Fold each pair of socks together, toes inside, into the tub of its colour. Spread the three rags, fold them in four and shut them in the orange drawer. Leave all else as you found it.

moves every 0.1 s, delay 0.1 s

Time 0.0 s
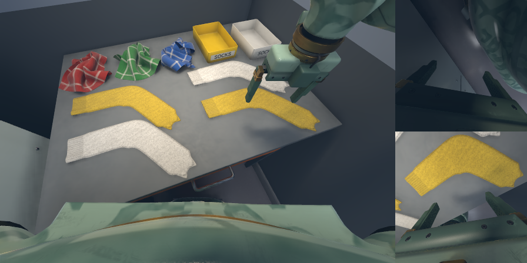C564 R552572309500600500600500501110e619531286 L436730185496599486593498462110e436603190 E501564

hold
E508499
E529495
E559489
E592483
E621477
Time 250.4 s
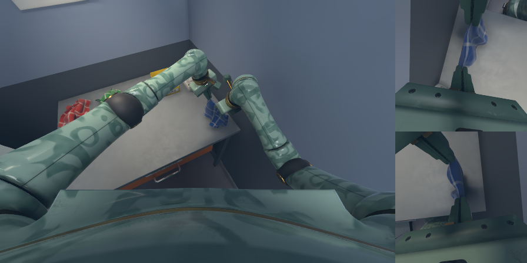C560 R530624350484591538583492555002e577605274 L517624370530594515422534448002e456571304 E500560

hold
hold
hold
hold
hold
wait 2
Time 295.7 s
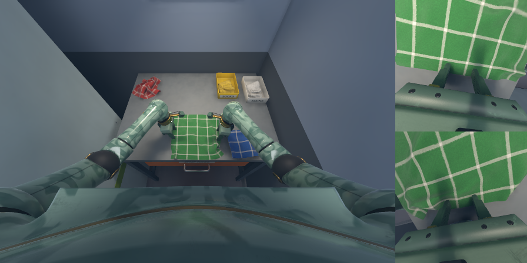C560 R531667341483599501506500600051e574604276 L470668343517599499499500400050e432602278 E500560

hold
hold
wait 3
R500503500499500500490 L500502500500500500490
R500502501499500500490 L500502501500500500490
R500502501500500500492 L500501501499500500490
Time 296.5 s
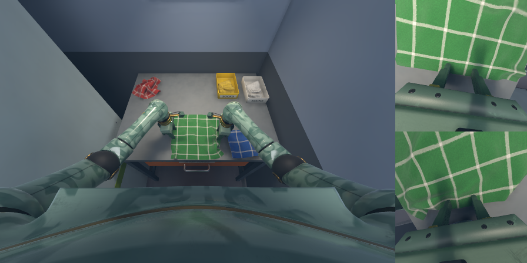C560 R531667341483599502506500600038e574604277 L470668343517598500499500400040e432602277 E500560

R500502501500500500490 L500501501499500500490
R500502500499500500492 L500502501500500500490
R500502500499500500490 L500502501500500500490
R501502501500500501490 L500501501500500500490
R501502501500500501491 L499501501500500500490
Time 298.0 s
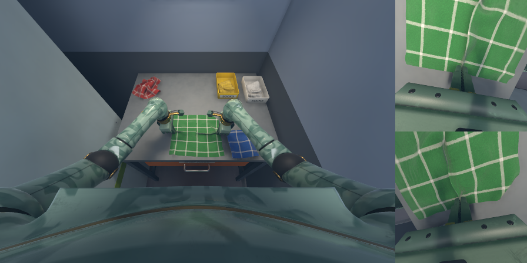C560 R531663343483599503503497600003e574604277 L469663344517598503500503400003e431602277 E500560

R502461504510497500500 L497461502510500500500
R502464505511499500500 L498464504510500500500
R501464506511500500500e507501494 L499464506510500500500
R500461509511500500500 L500461509511500500500e494499499
R500458512511500500500 L500458513512500500500
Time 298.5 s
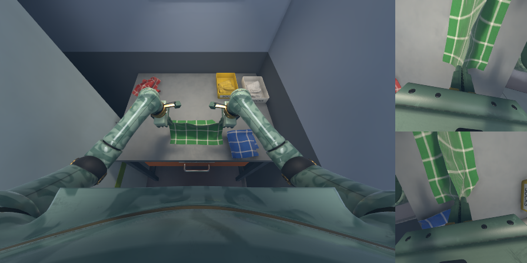C560 R532643346483596521499478598003e581604274 L468643346517596521500521402003e423603273 E500560

R500463516511500500500 L500463516511500500500
R500470518511500500500 L500470518511500500500
R500482517509500500500 L500482517509500500500
R500492514506500500500 L500492514506500500500
R500498508503500500500 L500498508503500500500
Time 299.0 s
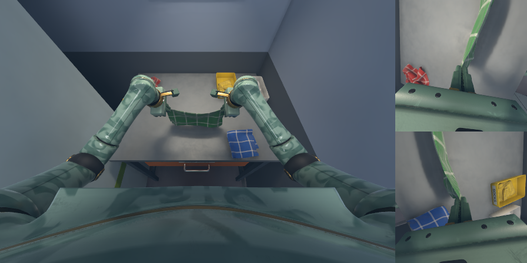C560 R532628354483591538499461592003e582602277 L468628354517591538501539408003e421601275 E500560

hold
R500499500501500500500
hold
hold
hold
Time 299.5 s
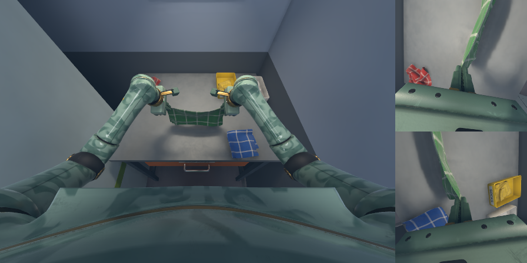C560 R532628356483590540499459591003e582602278 L468628356517590540500540408003e421600276 E500560

hold
hold
L500500499
hold
hold
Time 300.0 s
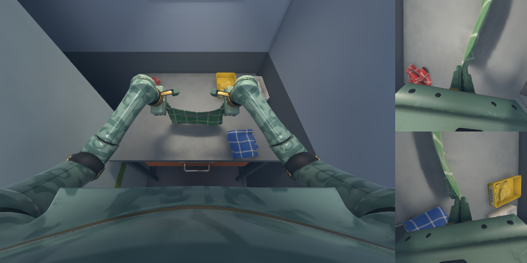C560 R532628356483590540499459591003e582602278 L468628356517590540500540408003e421600276 E500560

hold
hold
hold
hold
hold
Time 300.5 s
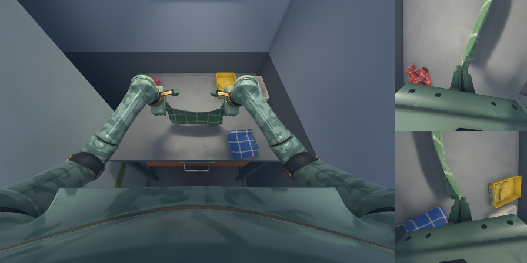C560 R532628356483590540499459591003e582602278 L468628355517590540500540408003e421600276 E500560

hold
hold
hold
hold
hold
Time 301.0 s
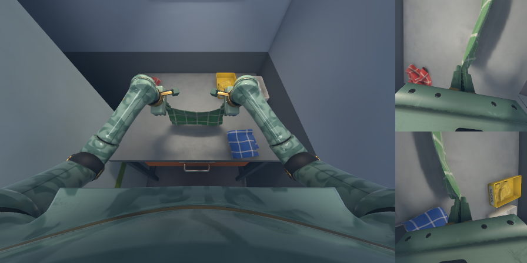C560 R532628356483590540499459591003e582602278 L468628356517590540500540408003e421600276 E500560

hold
hold
R501515506498500500500 L499515506498500500500
R503529513496500500500 L498528513497500500500
R502525520 L498525520
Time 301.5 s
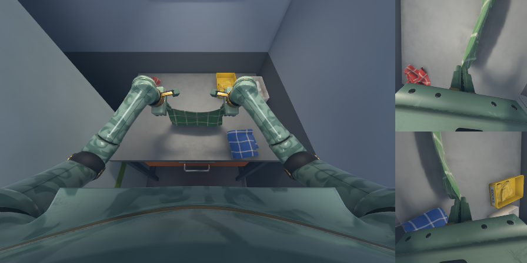C560 R532632358483591538499461592003e582602278 L468632357517591538501538408003e422600277 E500560

R501512523 L499512523499500500500
R500504525 L500504526
R500502525 L500502526
R501501517 L500501517
hold
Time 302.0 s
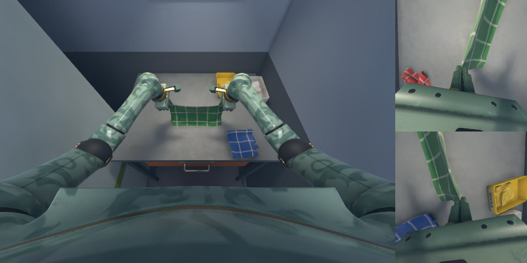C560 R532637370483591537499463593003e577597286 L468638370517592536501537407003e427596284 E500560

R500498500
hold
hold
hold
R500500500
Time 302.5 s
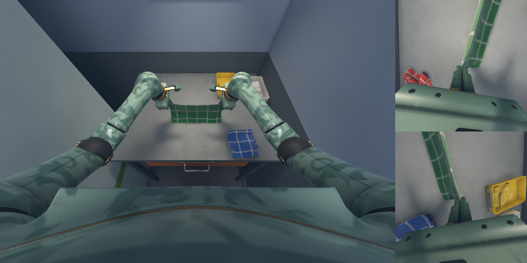C560 R533637371483591537499462593003e577596287 L468638370517592537501537407003e428595285 E500560

R500500500
hold
hold
R500488496498500500500 L500488497498500500500
R500476490496500500500 L500476491497500500500
R500471478 L500471478498500500500
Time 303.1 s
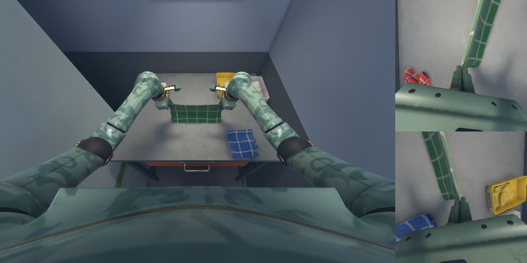C560 R532636370483592536499463593003e577596287 L468636370517592536501536407003e427595285 E500560

R500475469 L500475468e490509485
R500484475 L500484475
hold
L500500499
hold
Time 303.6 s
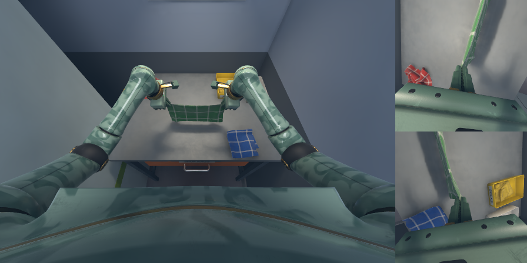C560 R533626361483592534499465594003e580598284 L468626360517592534501535406003e424598282 E500560

hold
hold
hold
hold
hold
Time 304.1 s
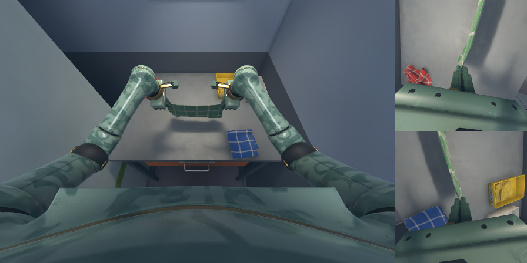C560 R533626360483593533499466594003e580598284 L468626360517593534501534406003e424597281 E500560

hold
hold
hold
R500512496502500500500 L500512496502500500500
R500524490504500500500 L500524490504500500500
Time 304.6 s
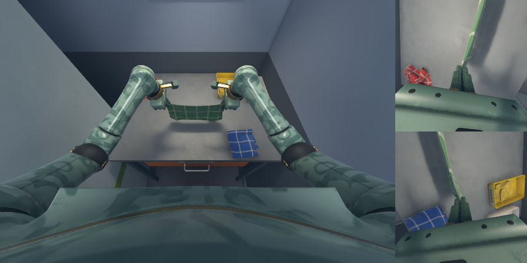C560 R533626360483593533499466594003e580598284 L468626360517593534501534406003e424597281 E500560

R500525478506500500500e509518470 L500525479505500500500
R501520470507500500500e512519464 L500519470506500500500
R500517469506500500500 L500516469506500500500
R500515473504500500500 L500515473505500500500
R500514478503500500500 L500515478504500500500
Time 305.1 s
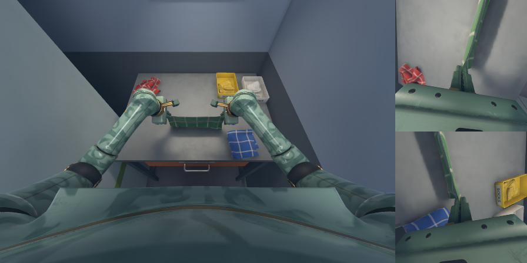C560 R533637350483589542499457590003e585606270 L468637349516589542501543410003e419604268 E500560

R500516479504500500500 L500516479503500500500
R500519476505500500500 L500519476504500500500
R500523472505499500500 L500523473505500500500
R500525471506499500500 L500525471506500500500
R500526472506500500500 L500526472506500500500
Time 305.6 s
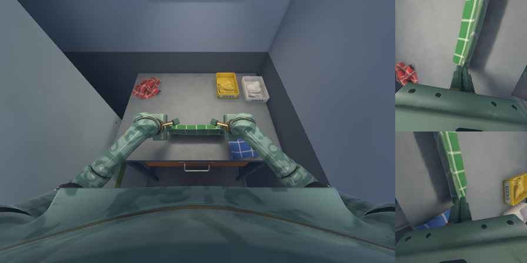C560 R533647337482585549499450587003e591609256 L468647337516586549501549413003e414608253 E500560

R500523475505500500500 L500523475506501500500e495502469
R500521478505500500500 L500520477505501500500
R500518480505500500500 L499517480505500500500
R500516480505500500500 L500516481505500500500
R500514481504500500500 L500515481504500500500
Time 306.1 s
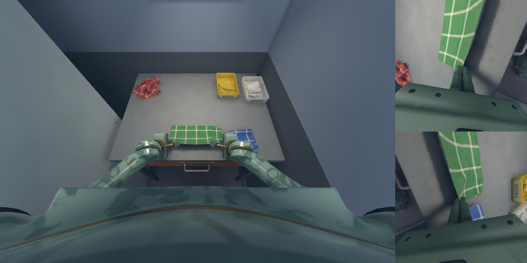C560 R533659324482580557499442581003e595610242 L468659324517580557500558419003e411609238 E500560

R500513482 L500513482
R500508489501500500500 L500508488501500500500
R500503496
hold
hold
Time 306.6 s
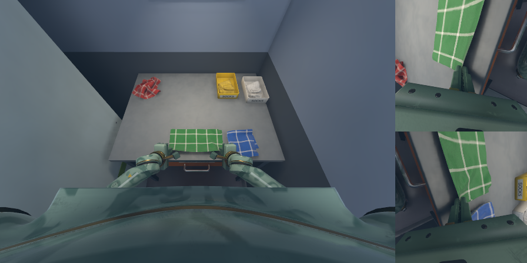C560 R533665318482578560499438579003e596610235 L468665317517578561500561421003e411609231 E500560

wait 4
L500500500
hold
hold
hold
R500499498496500500512 L499499498496499500512
R500498495492500500527 L499498495492499500527
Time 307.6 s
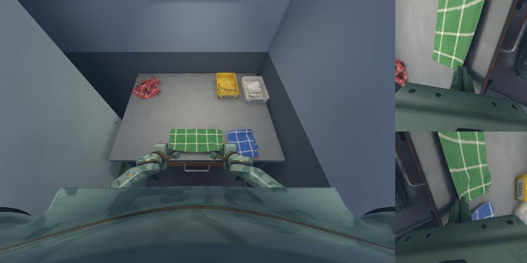C560 R533665318482578560499439579003e596610235 L468665317517578560500561421003e411609231 E500560

R500498493491500500500 L500497493491500500500
R500499490491500500500 L500499491491501500500
R500499485491500500500 L500500486490500500500
R500501482490500500500 L500501482490500500500
R500502481490500500500 L501501481490500500500
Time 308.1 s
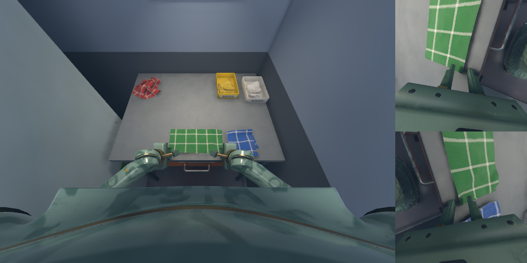C560 R533664313482586548499451587030e596610236 L468664313517586548500548412030e410608233 E500560

R500501484491500500503 L500500484491500500503
R500494491493500500500 L500494490493500500500
R500486498496500500504 L500487497496500500500
R500476504497500500500 L500476504498500500500
R500471507 L500471507498500500500
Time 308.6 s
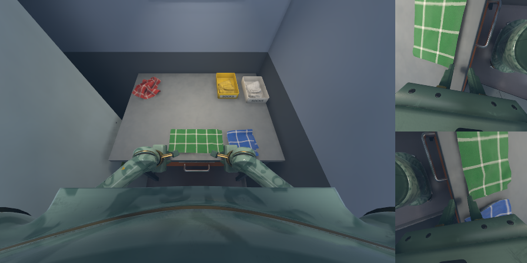C560 R533662307482592536499464593030e596610236 L468662306517592536501536407033e410608233 E500560

R500479506 L500480505
L500492502
hold
R500500499
hold
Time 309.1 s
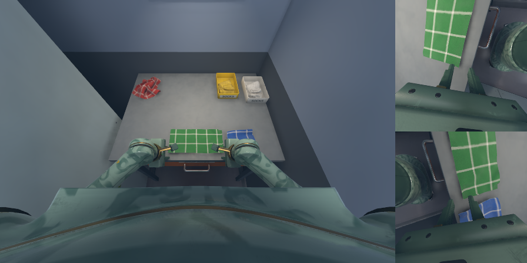C560 R533654309482592534499465594034e595610239 L468653308517593534501534406033e410608236 E500560

hold
R489500503498507502503 L501500509498507502503
R479500505497514504504 L502501517497513504505
R474500507496516504500 L502501522497516505500
R474500507497516504500 L502500521497516505500
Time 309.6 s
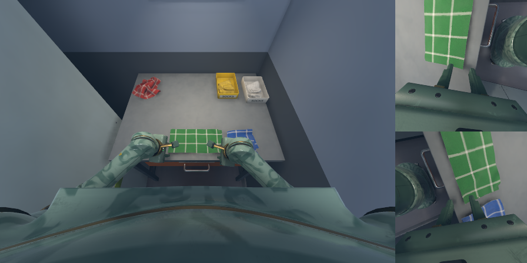C560 R528654310483593533512468594038e589612239 L468654313517594529488531406038e410608241 E500560

R474500507497517505500 L502500520497516505500
R475500506497517505504 L502500520496516505504
R475500507497516505500 L502500520496516505500
R475500507497516504500 L502500521497516505500
R474500506497516505500 L502500520497516505500
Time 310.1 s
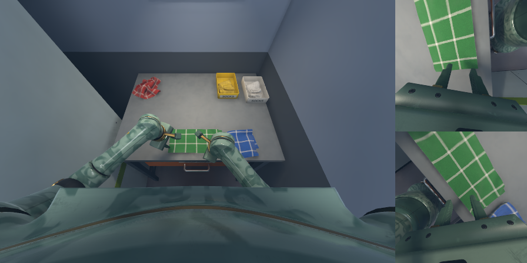C560 R514654314485594532542477588042e569616240 L469654324515597518458523412042e413606258 E500560

R476500505497515505500 L501500519497515505500
R485500504498509503500e488499507 L501499512498509503500
R495499502500503501503e506500512 L500499504500503501503
R497499501500502500504e511500513 L500500502500502500504
R488500502498508502500e495499510 L501500509499508502500
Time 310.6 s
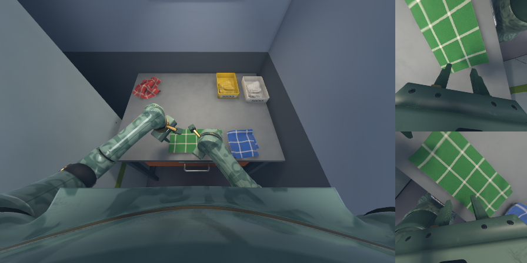C560 R506654316486594531558482580046e560616243 L470654330512598512442517420046e417603268 E500560

R481500504498511504500e483498507 L501500515498511504500
R487500504498508503500e493498509 L501500511498508503500
Re509498513
R496500501500503501500e508498513 L501499504500503501503
R486500503499509503503e490498509 L501499512499509503500
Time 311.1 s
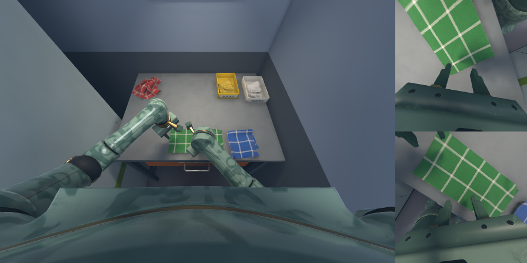C560 R500654317486594530568487573046e558615249 L470655334510599508432513428049e420602273 E500560

R481500504498511503500e484497507 L500500515498511503500
R488499503498507502500e496497511 L500500509499507502500
R497499501e509498514
R495500501499504502500e504498512 L501499504499504502500
R484500504498510503500e487496507 L500500513498510503500
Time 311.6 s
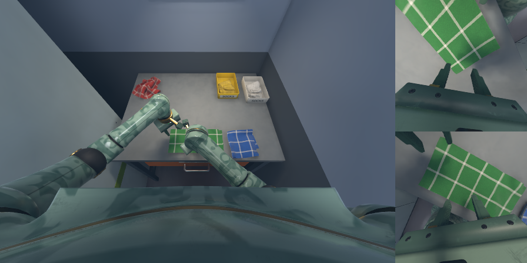C560 R495654318486595529576491564049e557613255 L470654339507600505423509436049e423599278 E500560

R482499505498510503500e485496508 L500500514498510503500
R490500502499505502500e499497511 L500500507499505502500
R498500500500502501503e510497514 L500499501500502501503
R494500501499505502500e501496512 L501499506499505501500
R483499504498511503500e485495507 L501500514498511503500
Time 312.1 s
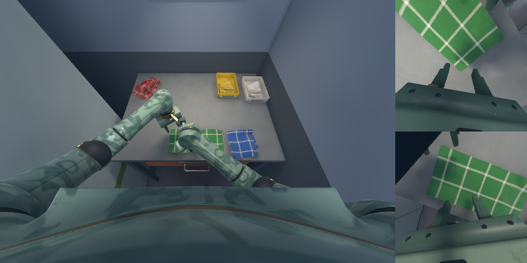C560 R489654320486595529584496554052e555612260 L470654344503600502416504446052e426597283 E500560

R483500504498510503500 L501500514498510503500
R491499502 L500500507499505502500
hold
R501499499500500500500
hold
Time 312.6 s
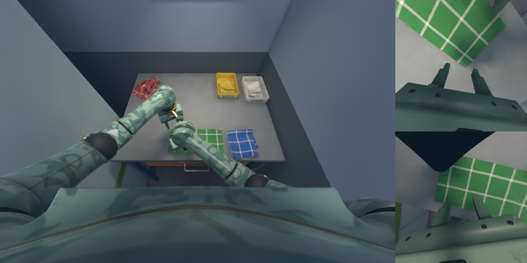C560 R484654321486595528589500545052e550610262 L471655348500600499411499455052e431594288 E500560

Re504499505
R500499501e509497512
Re511496515
R500500500
hold
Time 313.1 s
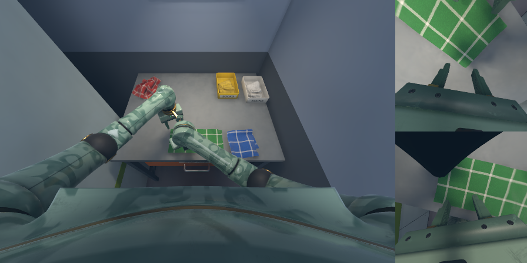C560 R484654321486595528589500545052e552609266 L471655348500600499411500455052e431594288 E500560

hold
hold
hold
B500501498
B498505488
B496510473
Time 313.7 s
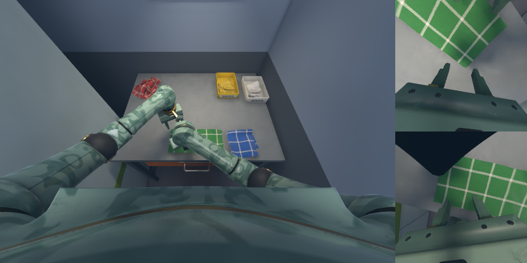C560 R484654321486595527589500545052e553609267 L471655348500600499411500455052e431594287 E500560

B495516458
B494521446
B493526435
B492528429
B492528428
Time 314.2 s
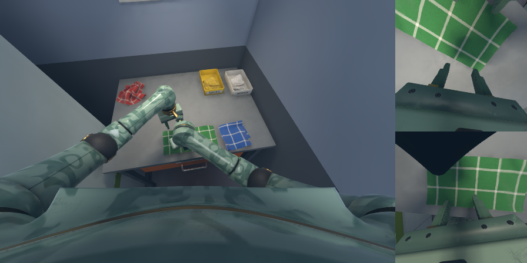C560 R484654321486595527589500545052e553609268 L471655348500600499411500455052e431594286 E500560

B492528429
B492526435
B493522444
B495516458
B497510472
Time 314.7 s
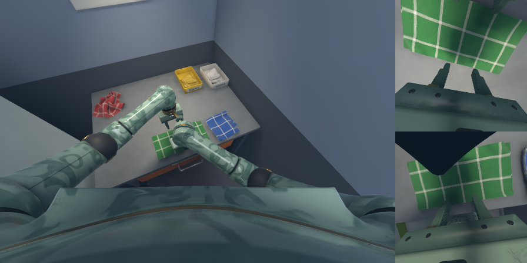C560 R484654321486595528589500545052e553609268 L471655348500600500411500455052e431594287 E500560

B499504489
hold
hold
hold
hold
R499518499497501499504 L499519500500500500504
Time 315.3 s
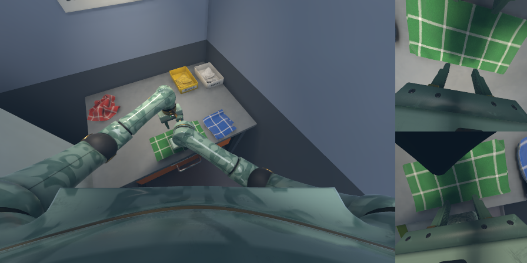C560 R484654321486595527589500545052e553609267 L471655348500600499411500455052e431594288 E500560

R498534498495501498500 L498536500501501500500
R498532498 L499534500
R499519499 L499521500
R500510499 L500511499
R500506500500500500500 L500507499
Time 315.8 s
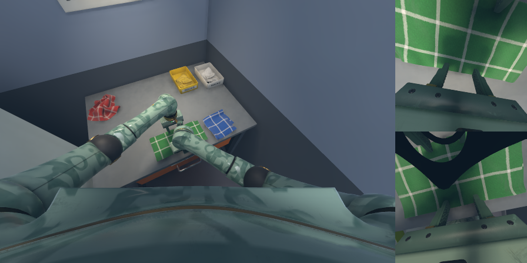C560 R483666320489597523590500544056e551608267 L470667348500600500410500456056e435595287 E500560

R500503500
hold
hold
R501503500500500499490 L500504499499500500490
R500503500500500499490 L500504499499500500490
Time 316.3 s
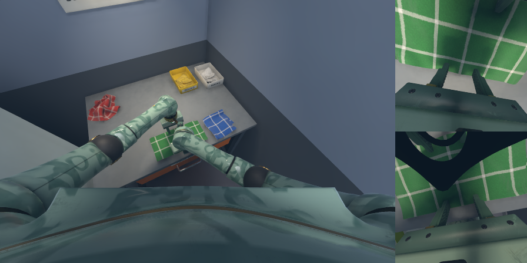C560 R483667321488596523590500544056e550608268 L470668349500600501410500456056e435595287 E500560

hold
hold
R501503500500500499492 L499504498500500500490
hold
L498504498500500500503
